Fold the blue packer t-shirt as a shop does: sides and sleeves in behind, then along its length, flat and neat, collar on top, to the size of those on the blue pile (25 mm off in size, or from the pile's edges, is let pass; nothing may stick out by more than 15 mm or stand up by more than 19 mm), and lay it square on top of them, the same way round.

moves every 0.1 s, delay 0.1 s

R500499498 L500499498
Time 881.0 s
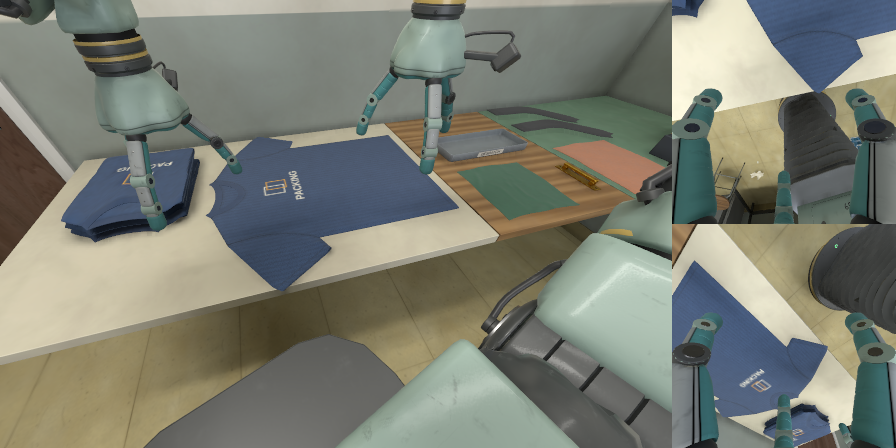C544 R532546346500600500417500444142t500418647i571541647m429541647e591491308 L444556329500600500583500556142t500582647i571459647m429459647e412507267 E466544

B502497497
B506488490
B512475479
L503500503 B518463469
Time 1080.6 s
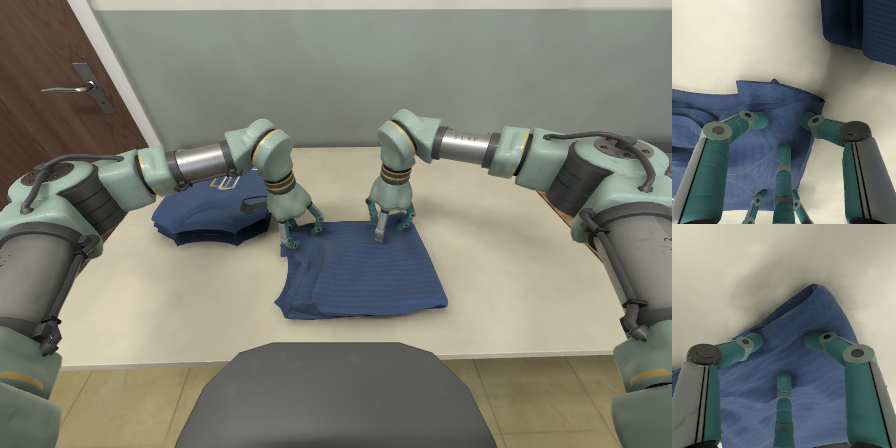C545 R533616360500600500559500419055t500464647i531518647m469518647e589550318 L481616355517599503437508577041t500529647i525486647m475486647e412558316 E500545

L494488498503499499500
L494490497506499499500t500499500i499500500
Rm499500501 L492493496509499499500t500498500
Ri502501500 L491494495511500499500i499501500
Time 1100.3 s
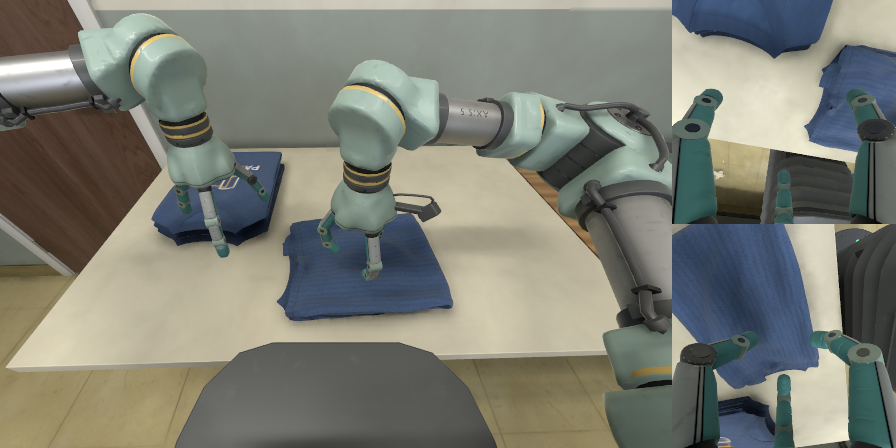C545 R512588318500600500429500429066t500459646i536520646m465520647e581541320 L452580333501600499571500571142t500582647i571459647m430459646e392525297 E500545

L501499499
hold
hold
L502499499
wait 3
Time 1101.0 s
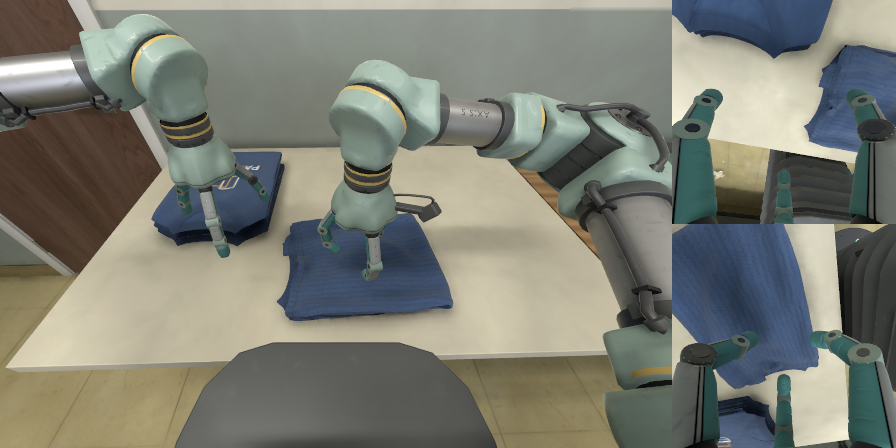C545 R512588318500600500429500429066t500459646i536520646m465520647e581541320 L452581333501600499570500571142t500582647i571459647m430459646e392525298 E500545

hold
B499501498
B497502493
L500499498 B494503485
B491505478
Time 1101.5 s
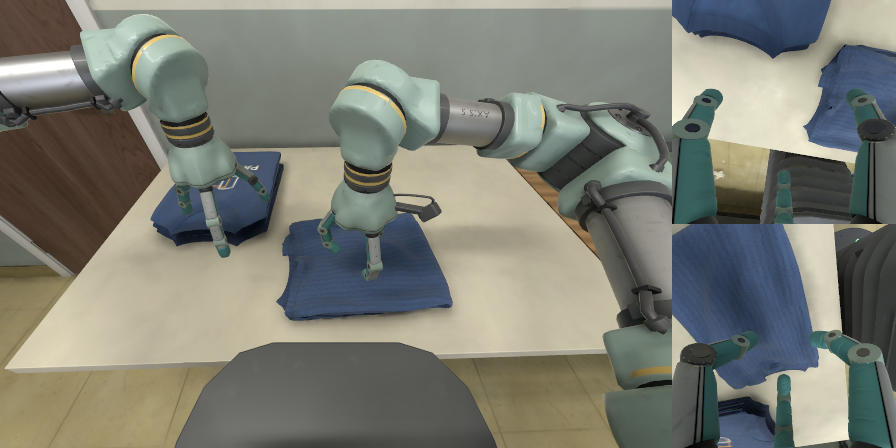C545 R512588318500600500429500429066t500459646i536520646m465520647e581541319 L453581333501600499570500571142t500582647i571459647m430459646e392525297 E500545

B488507471
B485509464
B482510457
B480512451
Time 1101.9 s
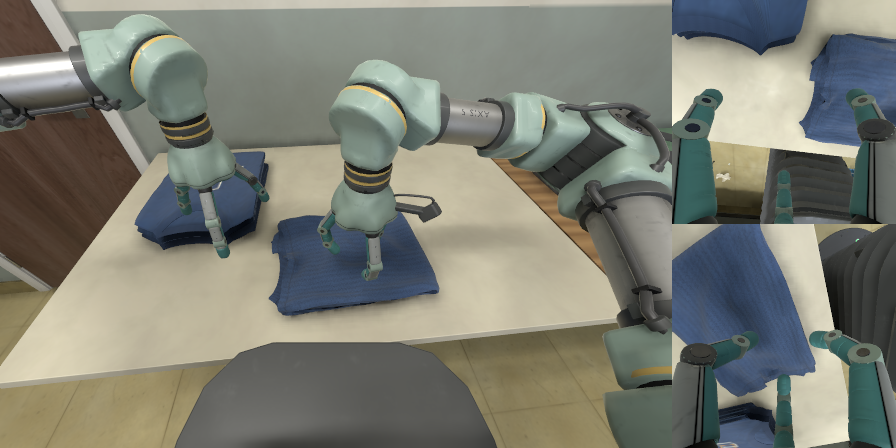C545 R512588318500600500429500429066t500459646i536520646m465520647e581541319 L452581333501600499570500571142t500582647i571459647m430459646e392525297 E500545

B478513446
B475515440
B473516435
B472518430
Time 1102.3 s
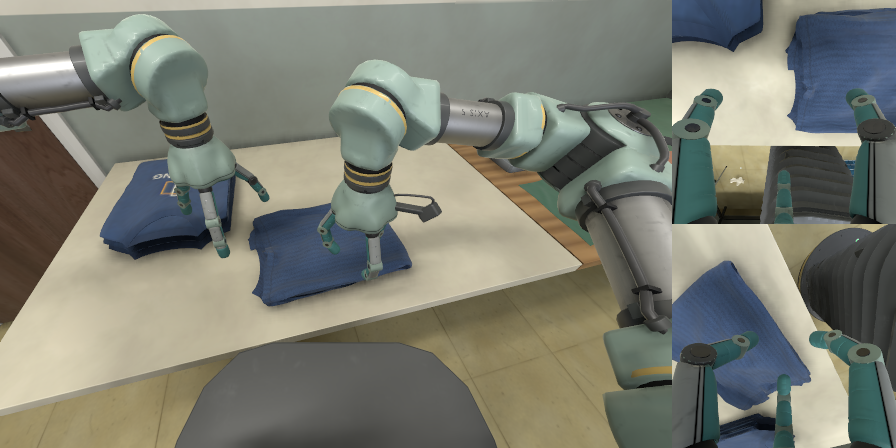C545 R512588318500600500429500429066t500459646i536520646m465520647e581541319 L452581333501600499570500571142t500582647i571459647m430459646e392525297 E500545

B470519426
B469520422
B468520419
B467521416
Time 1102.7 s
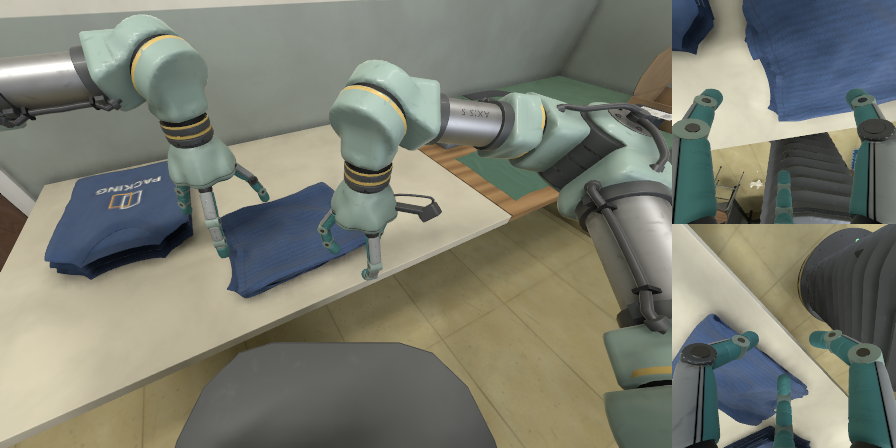C545 R512588318500600500429500429066t500459646i536520646m465520647e583541316 L452581333501600499570500571142t500582647i571459647m430459646e393525299 E500545

B465522414
B465522413
B465522413
B465523413
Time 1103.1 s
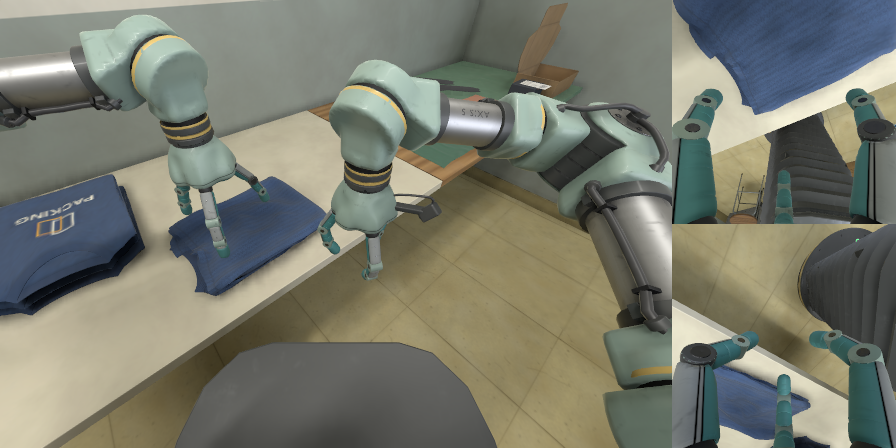C545 R512588318500600500429500429066t500459646i536520646m465520647e581541320 L452581333501600499570500571142t500582647i571459647m430459646e392525298 E500545

B465523412
B465522413
B466522415
B467521418
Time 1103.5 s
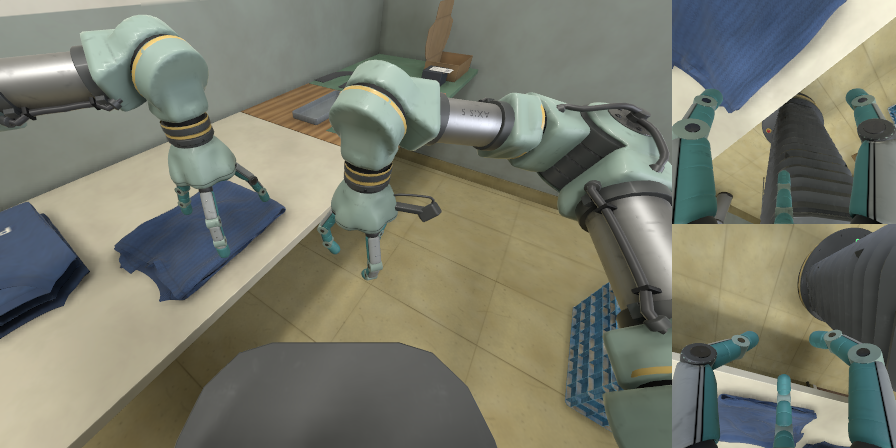C545 R512588318500600500429500429066t500459646i536520646m465520647e581541320 L452581333501600499570500571142t500582647i571459647m430459646e392525298 E500545

B468520420
B469519424
B471519428
B473517432
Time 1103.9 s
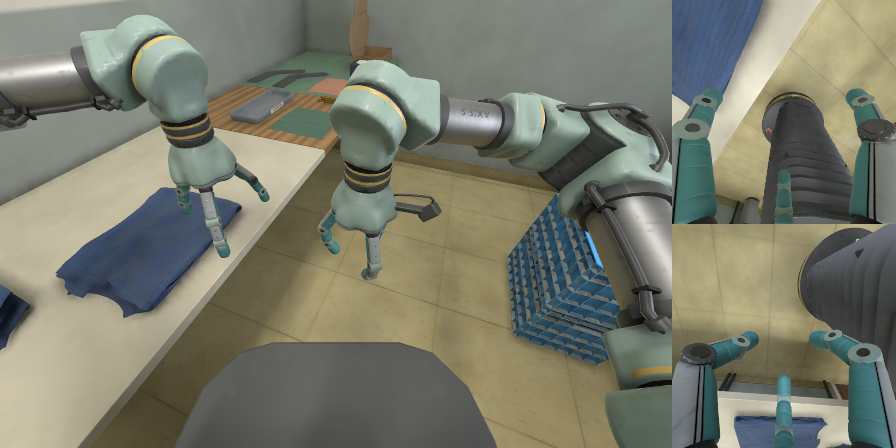C545 R512588319500600500429500429066t500459646i536520646m465520647e581541320 L452581333501600499570500571142t500582647i571459647m430459646e392525298 E500545

B474516436
B476514442
B479513448
B481511454
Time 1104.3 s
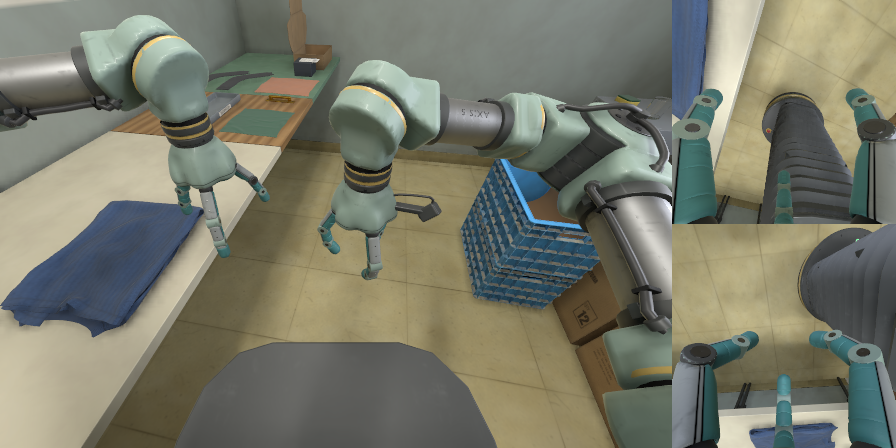C545 R512588319500600500429500429066t500459646i536520646m465520647e581541320 L452581333501600499570500571142t500582647i571459647m430459646e392525298 E500545

B484510460
B486508467
B489506474
B492504481
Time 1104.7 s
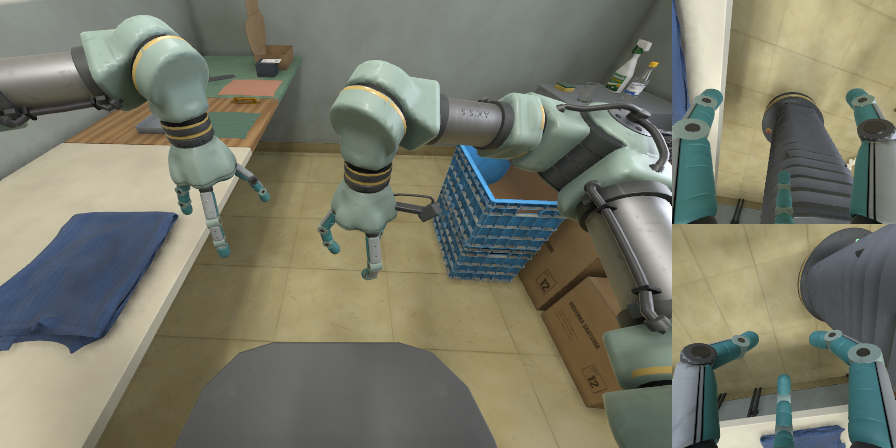C545 R512588319500600500429500429066t500459646i536520646m465520647e581541320 L452581333501600499570500571142t500582647i571459647m430459646e392525298 E500545

B495503488
hold
hold
hold
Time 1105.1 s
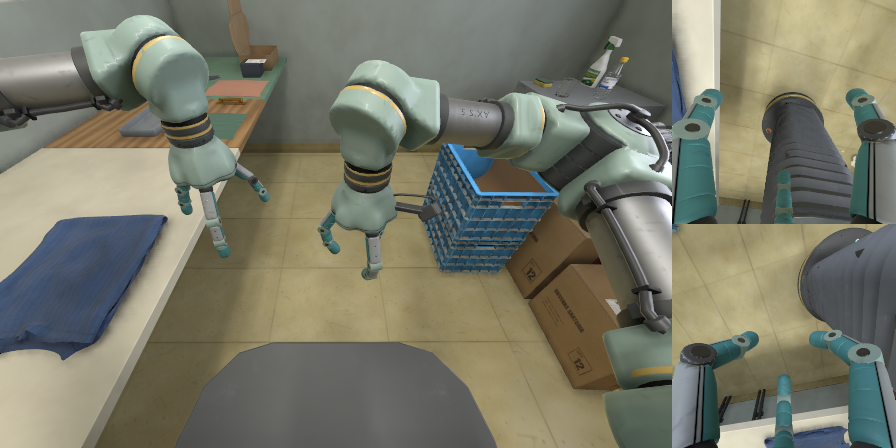C545 R512588319500600500429500429066t500459646i536520646m465520647e581541320 L452581333501600499570500571142t500582647i571459647m430459646e392525298 E500545

hold
hold
E502500
E518500
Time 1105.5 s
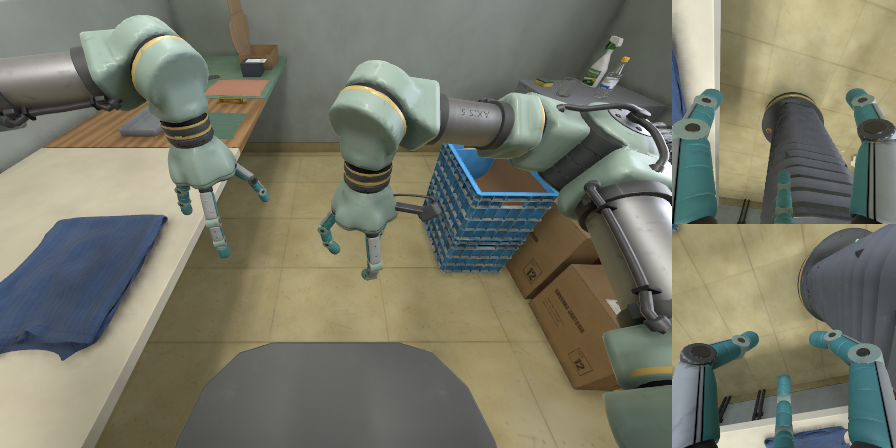C545 R512588318500600500429500429066t500459646i536520646m465520647e581541320 L452581333501600499570500571142t500582647i571459647m430459646e392525298 E500545

E548500
E583500
E612500
E626500
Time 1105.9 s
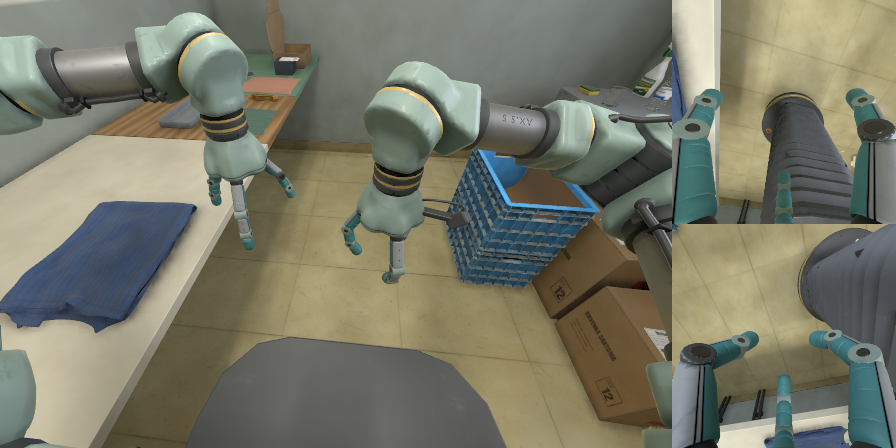C545 R526588316500600500419500441066t500459646i536520646m465520647e594541307 L469581340501600499580500559142t500582647i571459647m430459646e404525314 E509545

E623500
E603500
E568501
hold
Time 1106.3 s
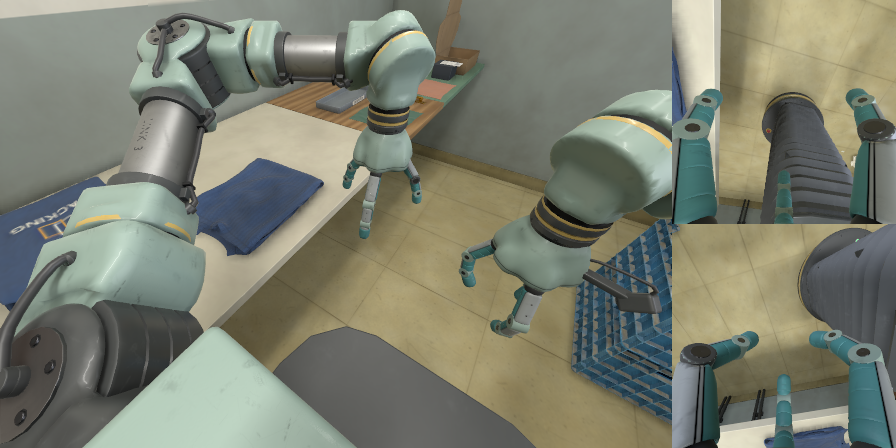C545 R565588294500600500401500487066t500459646i536520646m465520647e621541253 L527581342500600499599500513142t500582647i571459647m430459646e457525351 E538545

hold
hold
hold
hold
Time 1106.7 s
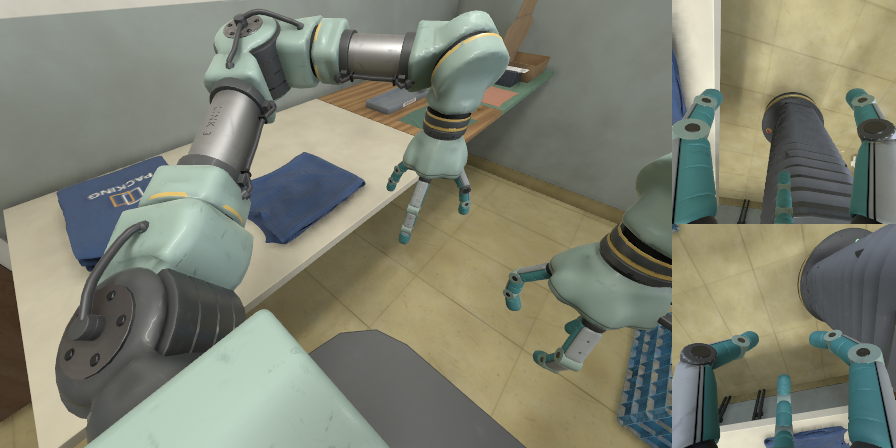C545 R573588285500600500400500500066t500459646i536520646m465520647e623541238 L541581338500600499600500500142t500582647i571459647m430459646e473525356 E545545

hold
L497499501
L494499504
L491500508
L488500511
L485500515
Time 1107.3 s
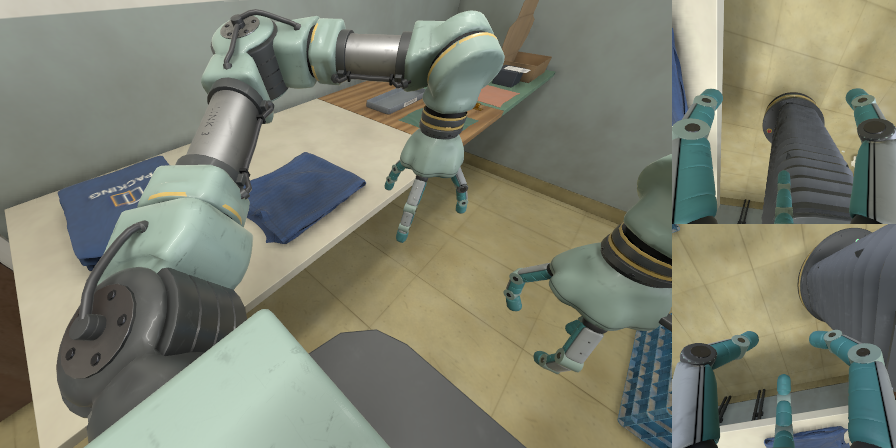C545 R573588285500600500400500500066t500459646i536520646m465520647e623541238 L539581340500600499600500500142t500582647i571459647m430459646e471525356 E545545

L482500518
L479501521
L476503523
L474504525
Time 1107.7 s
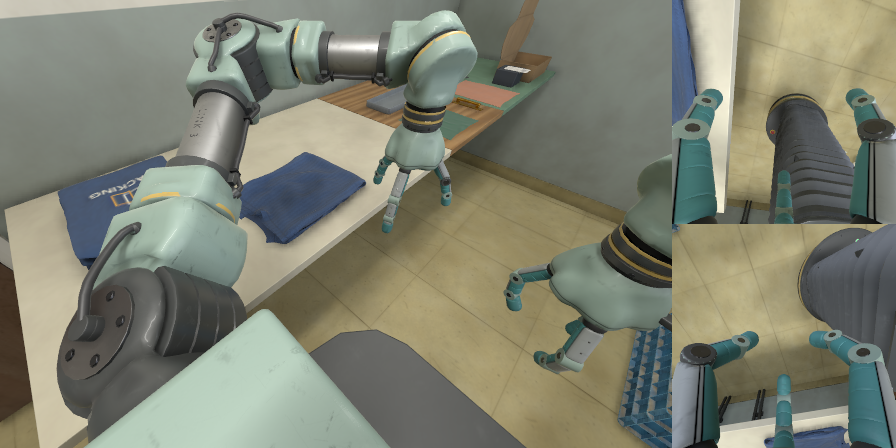C545 R573588285500600500400500500066t500459646i536520646m465520647e623541238 L533582347500600499600500500142t500582647i571459647m430459646e461527356 E545545

L473504526
L473504527
L473504527
L473505527
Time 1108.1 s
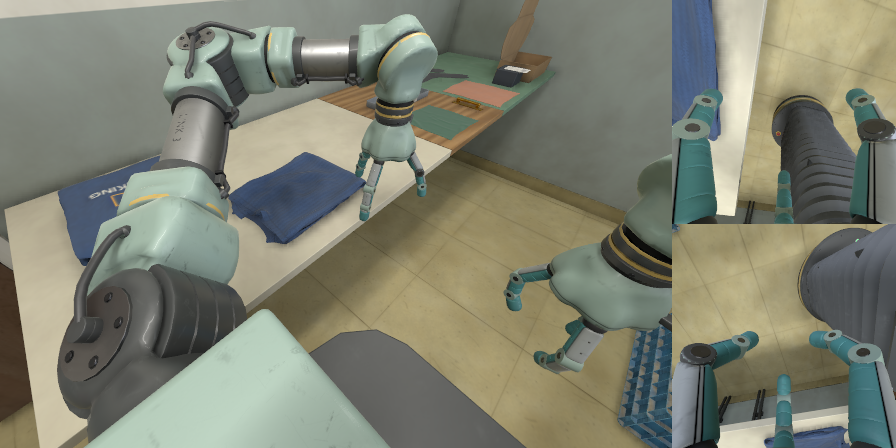C545 R573588285500600500400500500066t500459646i536520646m465520647e623541238 L524583356500600499600500500142t500582647i571459647m430459646e454529356 E545545

L473506526
L474506526
L474506526
L474506527501499500500
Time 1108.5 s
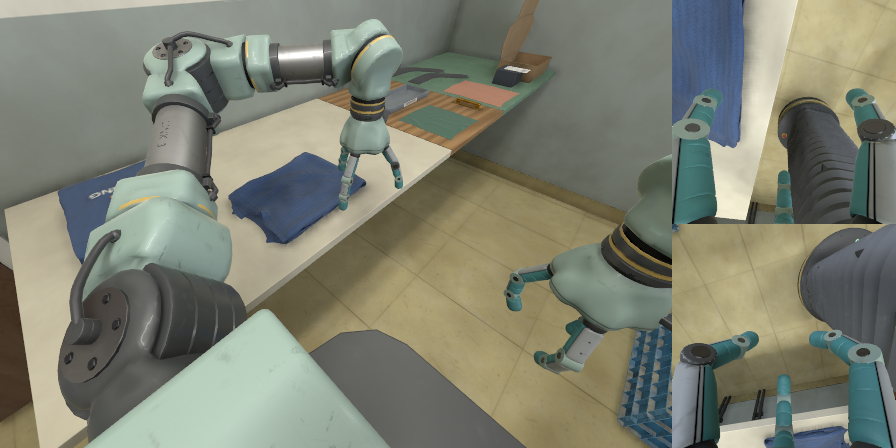C545 R573588285500600500400500500066t500459646i536520646m465520647e623541238 L515586366500600499600500500142t500582647i571459647m430459646e445532355 E545545

L473507526
L473507526
L473507527501500501500
L473507528
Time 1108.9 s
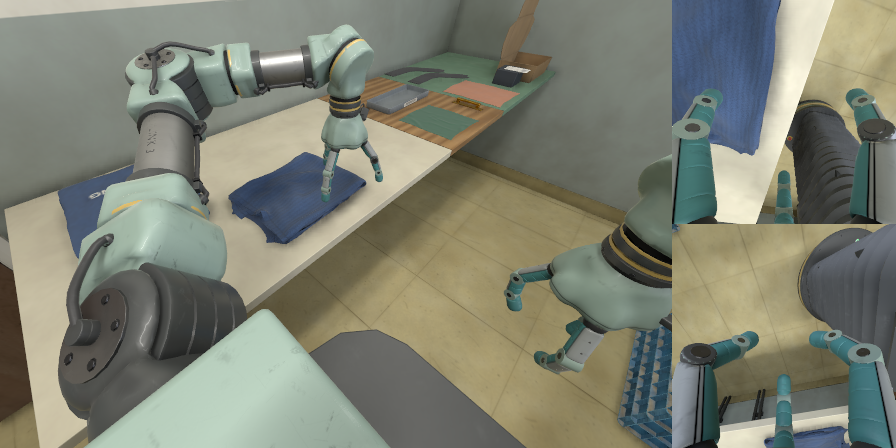C545 R573588285500600500400500500066t500459646i536520646m465520647e623541237 L505589376501600499600499501142t500582647i571459647m430459646e438535354 E545545

L472508529
L471509530
L470510531
L471511530
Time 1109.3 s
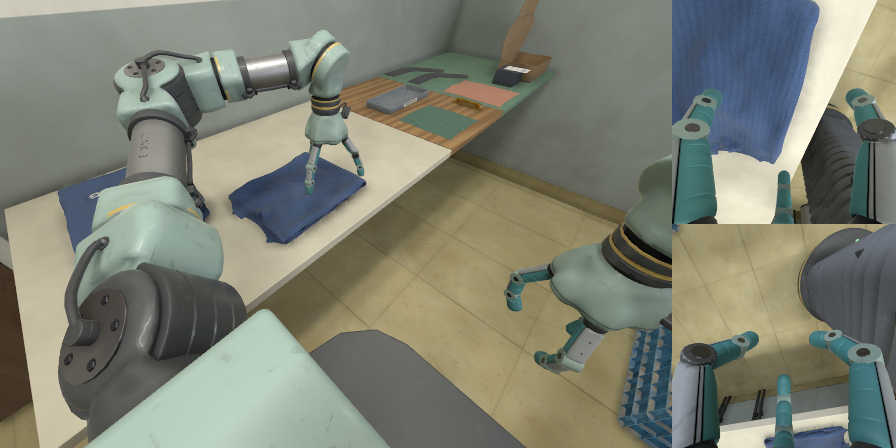C545 R573588285500600500400500500066t500459646i536520646m465520647e623541237 L495592386500600500600500501142t500582647i571459647m430459646e434537352 E545545

L472511529
L474512526
L476514524
L480516519
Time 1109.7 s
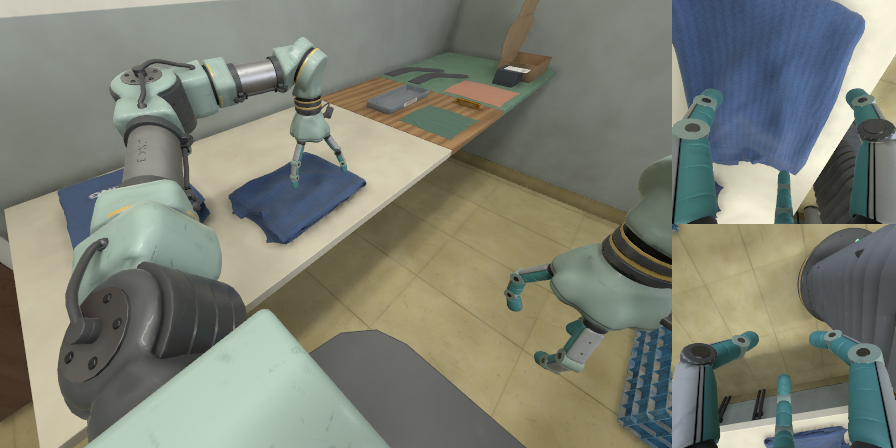C545 R573588285500600500400500500066t500459646i536520646m465520647e623541237 L485597397500600500600500501142t500582647i571459647m430459646e431540352 E545545

L485517514
L489519509
L493521506
L495521504
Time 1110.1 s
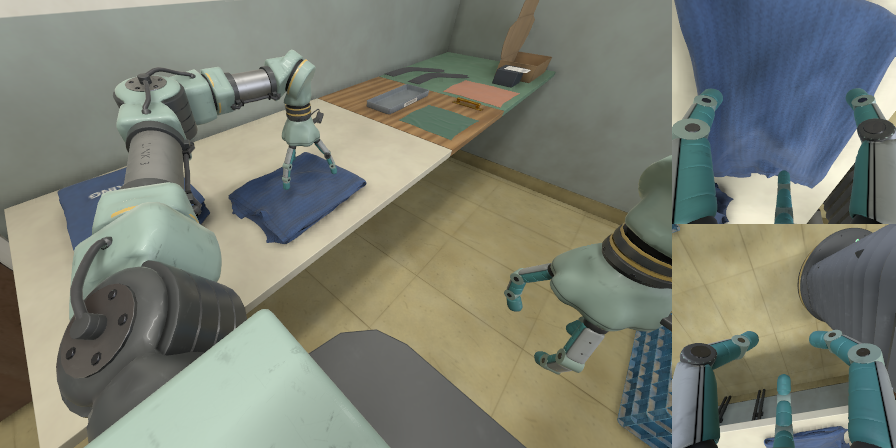C545 R573588285500600500400500500066t500459646i536520646m465520647e623541237 L479604403500600500600500501142t500582647i571459647m430459646e431543352 E545545

L497520502
L498516501
L498512499
L499506499
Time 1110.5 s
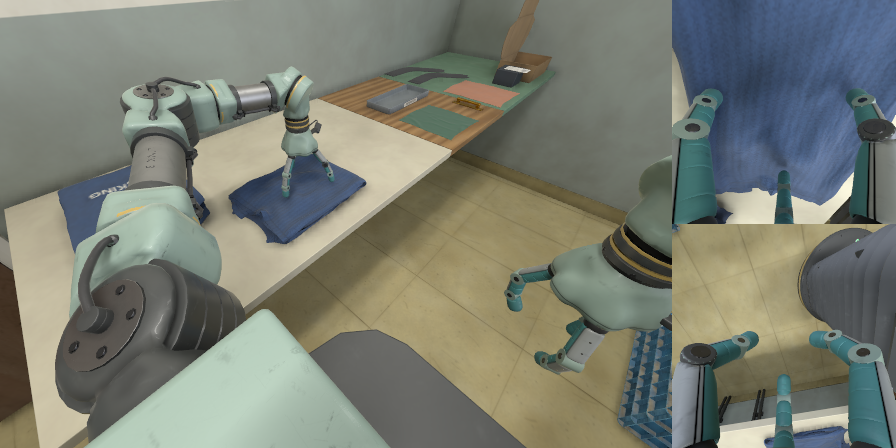C545 R573588285500600500400500500066t500459646i536520646m465520647e623541237 L478612405500600500600500501142t500582647i571459647m430459646e431546352 E545545

hold
hold
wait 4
L500497498
hold
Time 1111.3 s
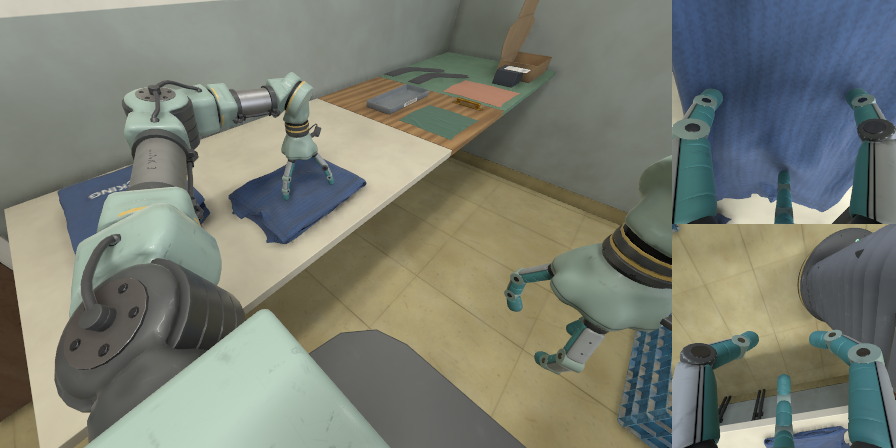C545 R573588285500600500400500500066t500459646i536520646m465520647e623541237 L478613405500600500600500501142t500582647i571459647m430459646e431546352 E545545

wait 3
L500499499
L500501499
L500502499
L500502498
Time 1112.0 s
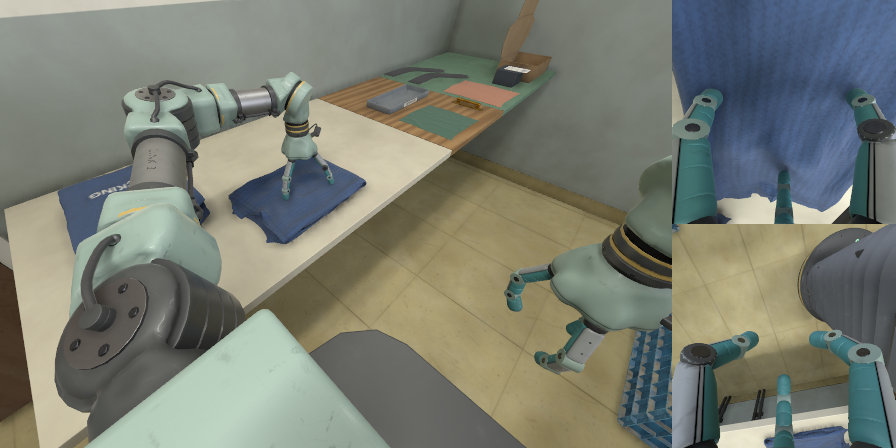C545 R573588285500600500400500500066t500459646i536520646m465520647e623541237 L478614405500600500600500501142t500582647i571459647m430459646e431547353 E545545

L500502498
L500502498
L500502499
L500501499
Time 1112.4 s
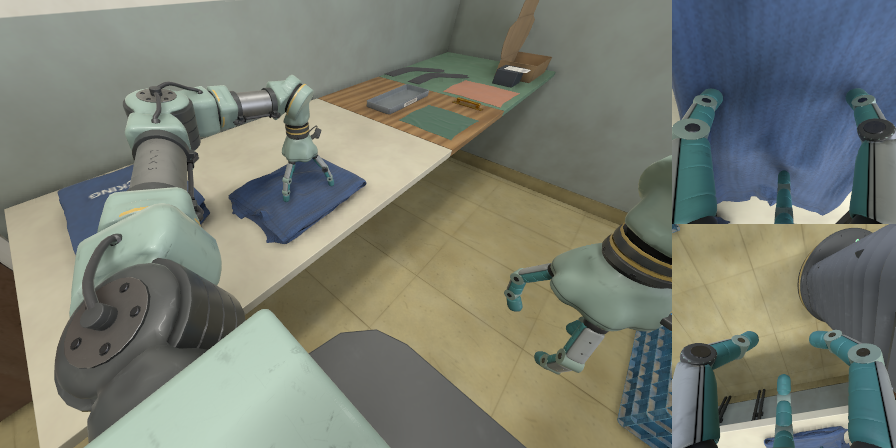C545 R573588285500600500400500500066t500459646i536520646m465520647e623541237 L478615405500600500600500501142t500582647i571459647m430459646e431547353 E545545

hold
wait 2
L500499498
L500500498
L500501498
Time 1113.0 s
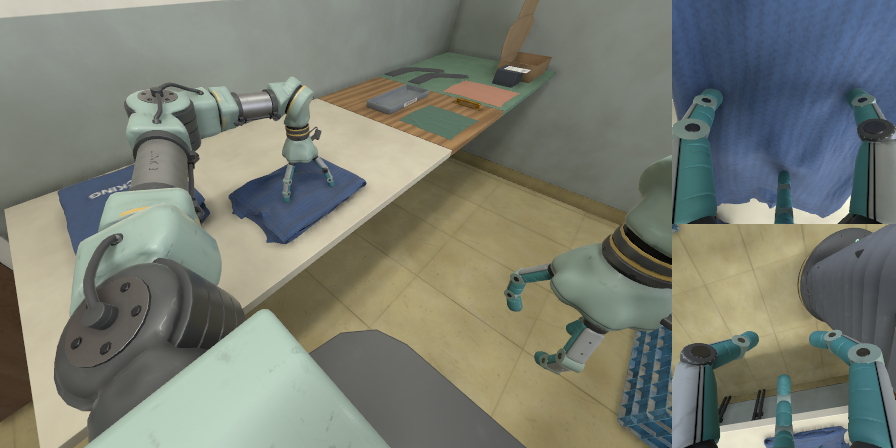C545 R573588285500600500400500500066t500459646i536520646m465520647e623541237 L478616405500600500600500501142t500582647i571459647m429459646e431547353 E545545

L500501499
hold
L500500499t500499500m499499500
L500501499
L500501499500498500500
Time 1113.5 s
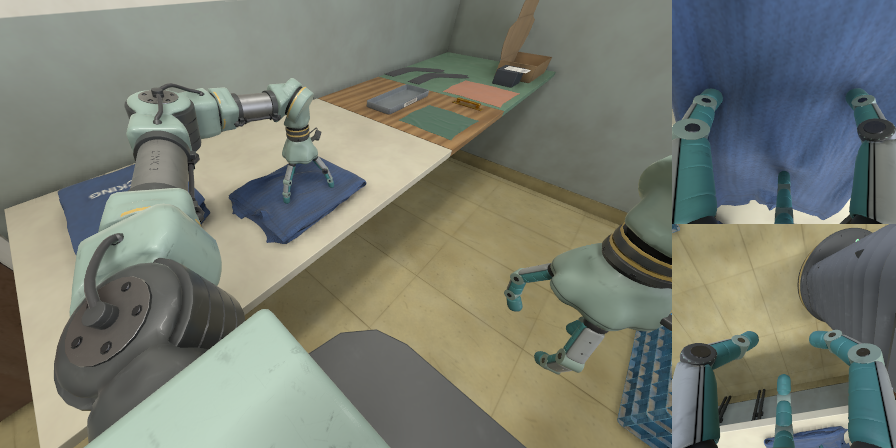C545 R573588285500600500400500500066t500459646i536520646m465520647e623541237 L478616405500600500600500501142t500582647i571459647m429459646e431548353 E545545

L500501498500495500500m500500501
L500501498500492500500i501500500
L499501498500490500500
L499501499500488500500
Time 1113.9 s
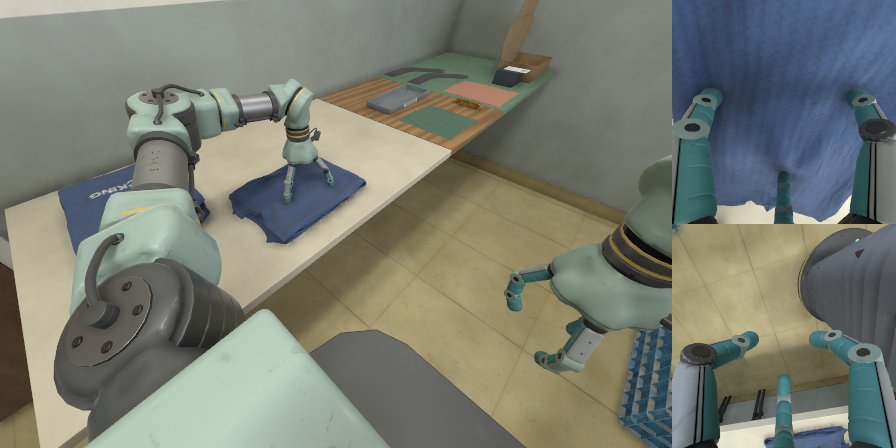C545 R573588285500600500400500500066t500459646i536520646m465520647e623541238 L478617405501600500600499507142t500582646i572459646m428458647e431548353 E545545

L499501499500486501500i499500500
L499502499500485501500
L499502498500485501500i498500500m501502500
L499502498500485500500t500500501
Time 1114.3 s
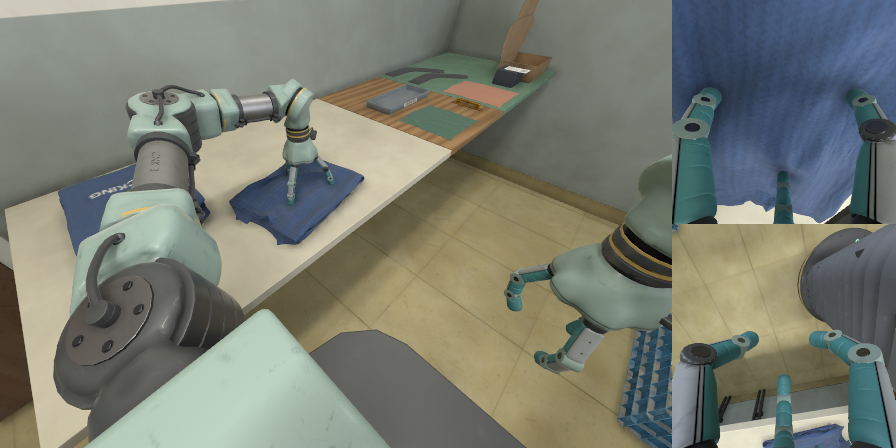C545 R573588285500600500400500500066t500459646i536520646m465520647e623541238 L478617405500600500597500523142t500582646i572459646m429458647e431548353 E545545

L499501499500485500500
L499501499500485500500m500502500
L499502499500485501500i498499501
L499502499500485501500m500502500
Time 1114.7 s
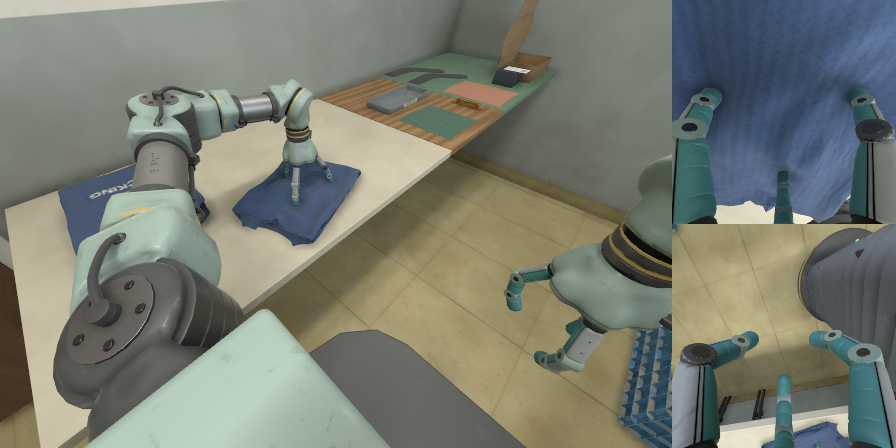C545 R573588286500600500400500500066t500459646i536520646m465520647e623541238 L478617405501600500592499539142t500583647i572459646m429459647e431549353 E545545

L499502499500486501500
L499502498500486501500t500498500
L499502498500486501500i497500501
L499502498500486500500
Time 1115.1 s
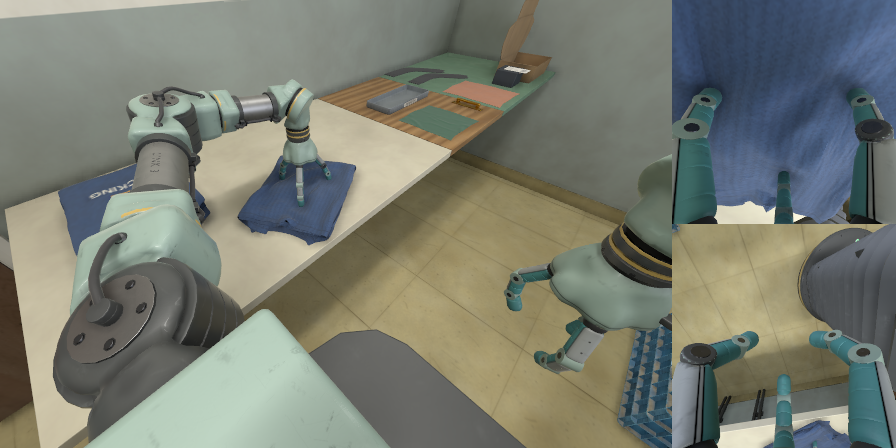C545 R573588286500600500400500500066t500459646i536520646m465520647e623541238 L478617406500600500585499553142t500583647i572459646m429459646e431549353 E545545

L499502499500488500500
L498502499500491500500m500502501
L498502498500494501500i497499501
L499502498
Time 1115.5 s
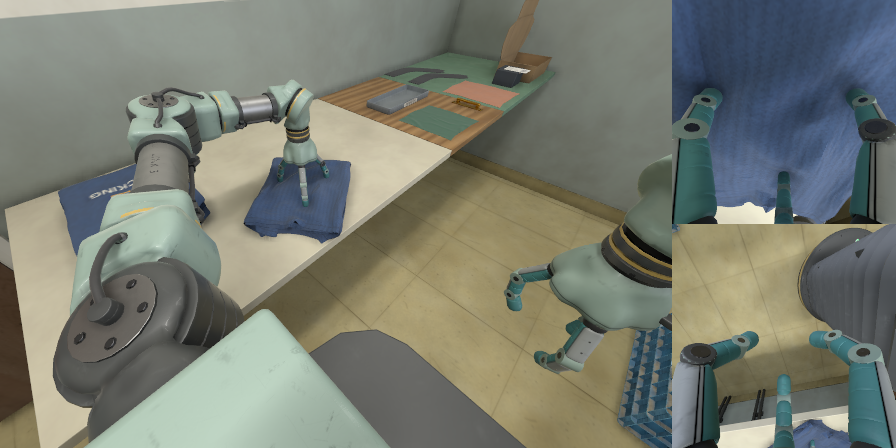C545 R573588286500600500400500500066t500459646i536520646m465520647e623541238 L478617406501600501578499563142t500582646i571459647m429459646e431549353 E545545

hold
Lt500498501
hold
hold
hold
Li498500501
Lm501503501
hold
Li498501501
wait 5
Li497501500
hold
Lt500499500
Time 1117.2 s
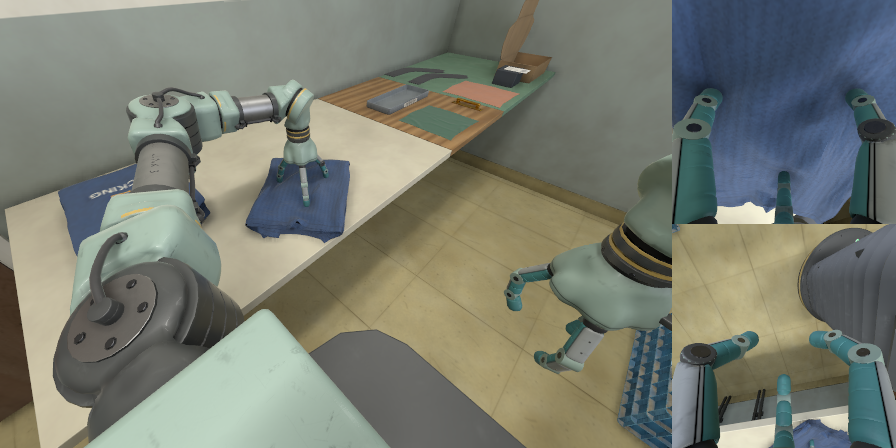C545 R573588286500600500400500500066t500459646i536520646m465520647e623541238 L478617406500600501577499564142t500582647i571459647m429459647e431549353 E545545

hold
L499501498499498500500
L499501498499497500500i498500501
L500501498500495501500
L500502497500493501500
